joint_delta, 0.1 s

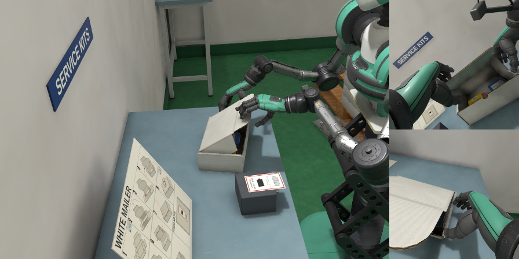R joints 15 21 -16 115 19 -77 50, 506 -127 937, 8 43 -90, 96 -27 -4, 71, tips 15 4 124, 21 89 125, 4 89 125, -12 90 122, -27 91 109. L joints 53 52 -76 135 -12 -67 76, 459 51 1027, 60 -12 -79, -76 24 -60, 59, tips 15 -15 124, 21 -102 125, 4 -76 125, -12 -76 122, -28 -76 109. Torso joints 319. Base. Camera 595 1316 1830, 4 -83 -55, -100 0 -7

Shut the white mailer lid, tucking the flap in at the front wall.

R501499498493499498500499t500500500i499501500m500501501r500499500l500501500 L502498504495505504501495t500497500i500498500m500505500r500505500l500505500 B500500500
